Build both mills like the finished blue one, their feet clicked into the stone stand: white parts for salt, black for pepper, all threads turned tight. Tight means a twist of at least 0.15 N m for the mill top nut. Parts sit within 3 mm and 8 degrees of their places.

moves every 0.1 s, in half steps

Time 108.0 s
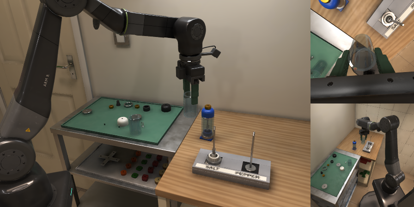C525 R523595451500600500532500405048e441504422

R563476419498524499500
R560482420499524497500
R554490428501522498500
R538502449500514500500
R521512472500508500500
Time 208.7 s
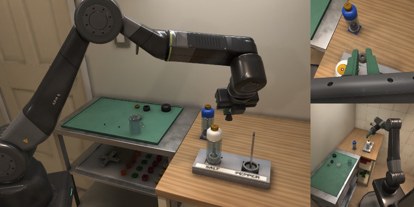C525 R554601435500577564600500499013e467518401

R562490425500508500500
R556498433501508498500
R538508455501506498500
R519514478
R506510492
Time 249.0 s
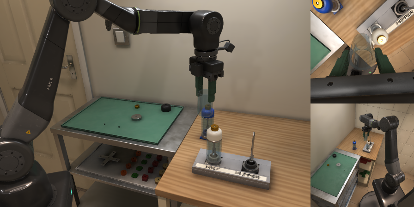C525 R536590441500600500548500412049e447507419

R578488439498516499500
R580494439500516500500
R580498439501516498500
R578500439501516498500
R574506443500516500500
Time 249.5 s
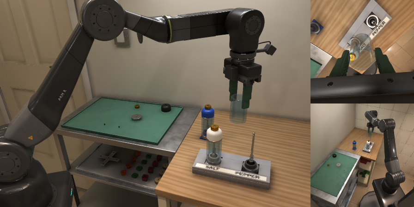C525 R558589425500600500533501406049e464518415

R566512451498514499500
R543518467499508497500
R519518482501504498500
R505508494
hold
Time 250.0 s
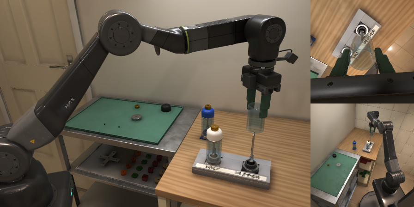C525 R567593418500600500528500404049e474527413

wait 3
R497498501
R497498503
hold
hold
R496498498
hold
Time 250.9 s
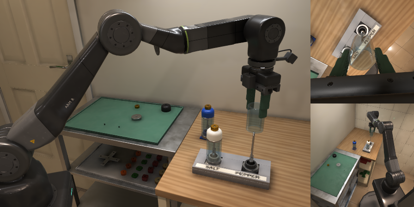C525 R566593419500600500528500404049e474527413

hold
R498508499
R498520499
R498540499
R498560499
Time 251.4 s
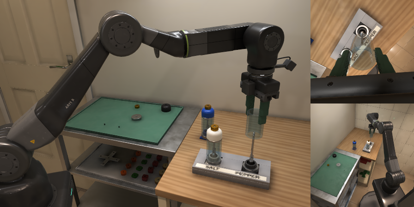C525 R566600419500600500528500404049e474528413

R498576499
R496582498
R496578498
R496566498
R498546499
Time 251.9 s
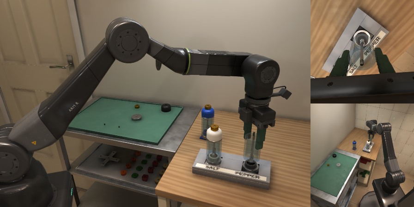C525 R566621418500600500528500404049e478532414

R498526499
R498510499
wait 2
R497498501
hold
R497504501
R497510501
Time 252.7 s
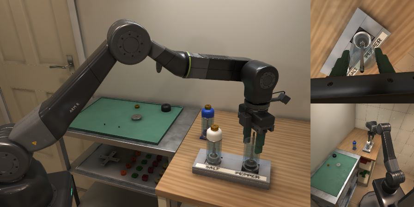C525 R566624419500600500528500404049e479534414

R497516501
R498516499
R498510499
hold
hold
R498500499500500500515
